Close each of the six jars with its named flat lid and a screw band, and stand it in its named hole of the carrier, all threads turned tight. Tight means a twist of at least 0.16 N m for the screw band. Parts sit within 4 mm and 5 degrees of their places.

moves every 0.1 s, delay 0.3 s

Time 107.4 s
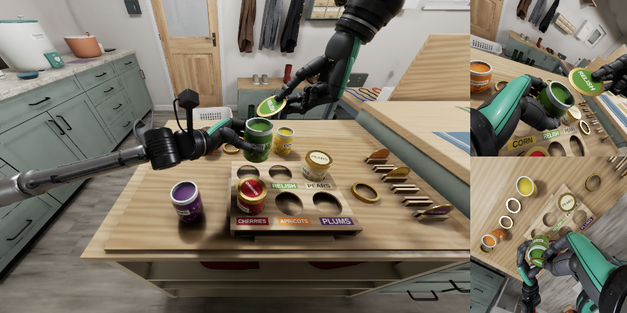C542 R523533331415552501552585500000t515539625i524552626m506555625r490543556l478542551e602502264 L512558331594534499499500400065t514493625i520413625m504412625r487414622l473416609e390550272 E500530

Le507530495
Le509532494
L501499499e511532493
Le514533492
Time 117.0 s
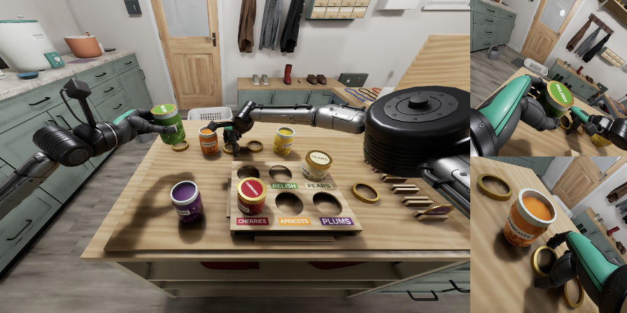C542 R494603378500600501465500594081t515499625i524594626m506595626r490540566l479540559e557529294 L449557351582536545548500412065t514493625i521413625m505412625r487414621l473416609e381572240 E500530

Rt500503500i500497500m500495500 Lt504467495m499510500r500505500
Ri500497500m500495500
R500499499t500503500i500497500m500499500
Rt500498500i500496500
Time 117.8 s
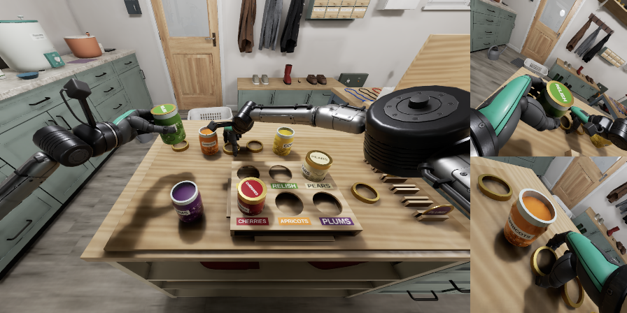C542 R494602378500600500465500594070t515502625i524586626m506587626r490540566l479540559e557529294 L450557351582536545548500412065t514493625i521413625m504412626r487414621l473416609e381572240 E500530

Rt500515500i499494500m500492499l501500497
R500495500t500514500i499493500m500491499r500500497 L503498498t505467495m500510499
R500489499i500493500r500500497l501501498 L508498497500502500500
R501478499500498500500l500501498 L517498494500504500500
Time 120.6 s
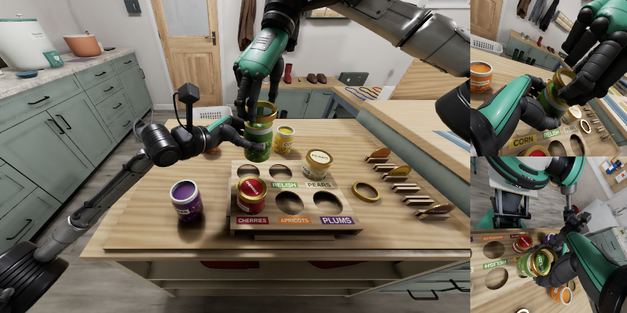C542 R512538330505600507432509427066t515505625i524585626m506586625r490542556l478542551e573515288 L512556331593536499499500400065t515493625i521413625m504412626r487415621l473416609e405583265 E500530

hold
R498502499502499497500
R496504497504499494500
R494506496506499492500
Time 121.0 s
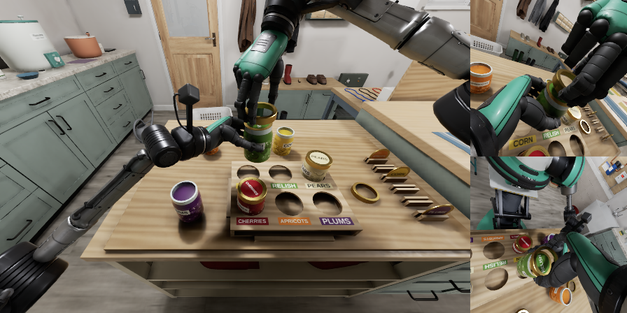C542 R512539330506600507432509427066t515505625i524585626m506586625r490542556l478542551e573515289 L512557331593536499499500400065t515493625i521413625m504412626r487415621l473416609e405582265 E500530

R494507497506499493500
R497509499505499495500
R501508501
R504505503500500500500
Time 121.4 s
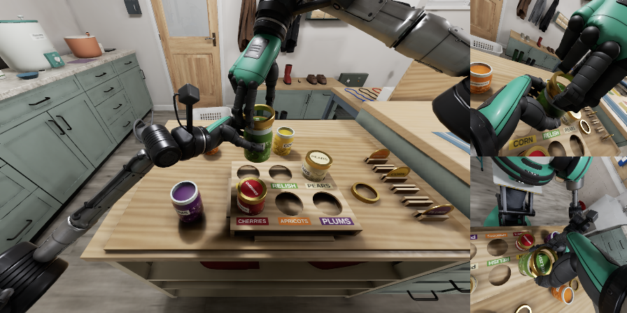C542 R510541330514598513434519427066t515505625i524585626m506586625r490542556l478542551e572514289 L512557331593536499499500400065t515493625i521413625m504412626r487415621l473416609e405582265 E500530

R505502504498500502500
R504501504496500504500
R503501503494501505500
R503502502493501506500
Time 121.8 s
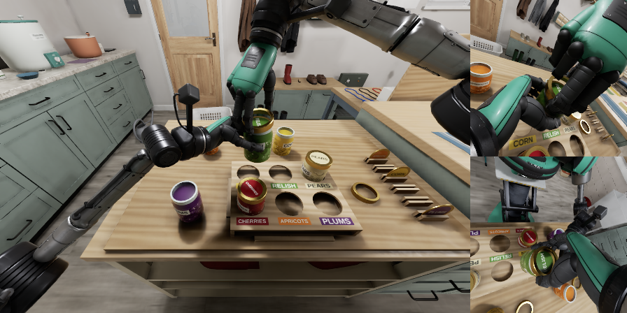C542 R511544331516598515435522427066t515505625i524586626m506586625r490542556l478542551e572515289 L512557331593536499499500400065t515493625i521413625m504412626r487415621l473416609e405582265 E500530

R502503502493501506500
R501503500495500505500
R499503498497501503500
R499503498500508501500
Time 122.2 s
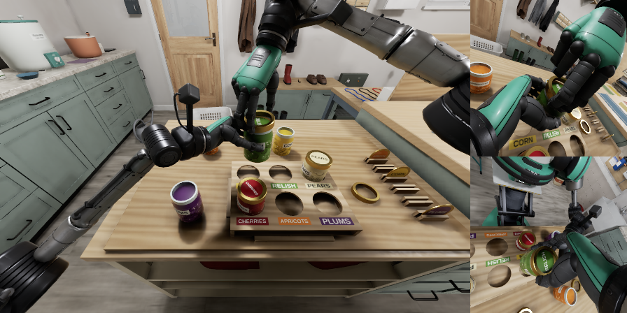C542 R512544331509599506434510426066t516505625i524586626m506586625r490542556l478542551e572517289 L512557331593536499499500400065t515493625i521412625m504412626r487415621l473416609e405582265 E500530

R499501499502518500500e518497494
R501500500503531499500
R501500500504541499500 Lm501510498
R501501500505548499500e539494480
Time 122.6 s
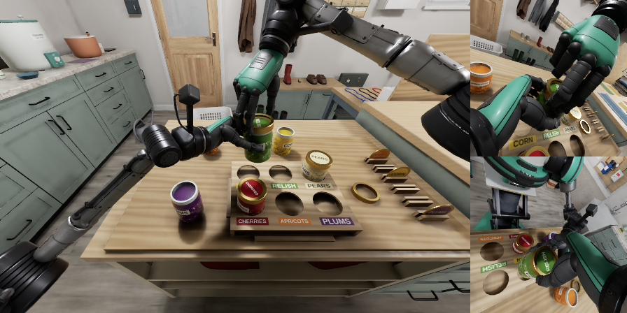C542 R511546331505600502428505431066t515505625i524586626m506586625r490542556l478542551e574520290 L512557331593536499499500400065t514492625i521412626m504412626r487414621l473416609e406582265 E500530

R500500501505551500500
R500499500505552500500
R500499500505553500500e523483478
R500499500505553500500
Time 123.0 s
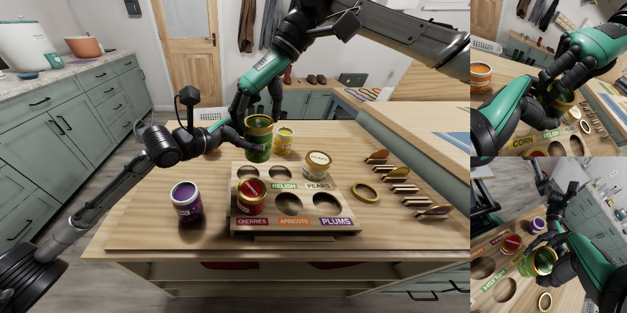C542 R511546331509600504402509483066t516505625i524586626m506586625r490542556l478542551e587518284 L512557331593536499499500400065t514492625i521412626m504412626r487414621l473416609e405582265 E500530

R500499500505552500500
R500499500505552499500e495473491
R499499500505552499500
R499499500505552499500
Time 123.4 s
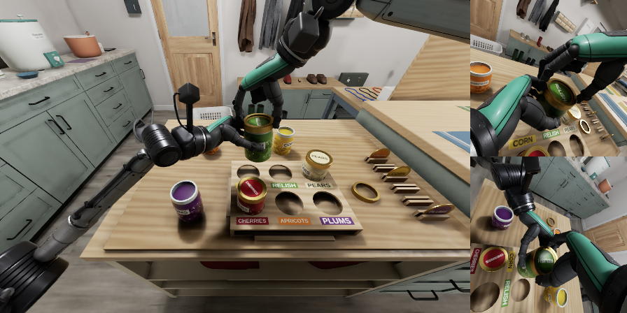C542 R511546331512599502417509555066t516505625i524586626m507586625r490542556l478542551e596511275 L512556331593536499499500400065t515492625i521412626m504412626r487415621l473416609e405582265 E500530

R499500500505552500500e468473505
R500500501505552500500
R500499500505552499500
R500499500504552499500e453484510
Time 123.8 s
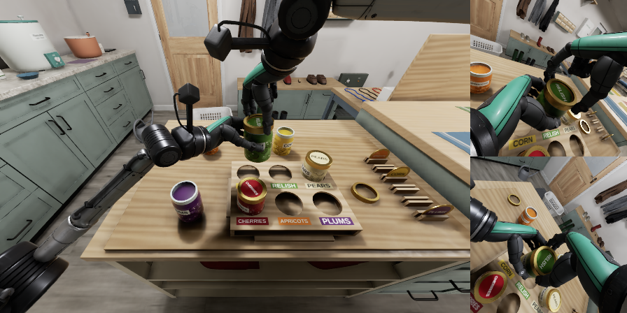C542 R512546332514599499476504597066t516505625i524586626m507586625r490542556l478542551e591501274 L512557331593536499499500400065t515492625i521412626m505412626r487415621l473416609e405582265 E500530

R500500499504552500500e451486508
R500500499504553500500e450487504
R500500499504553499500
R500500499504552499500e453499504
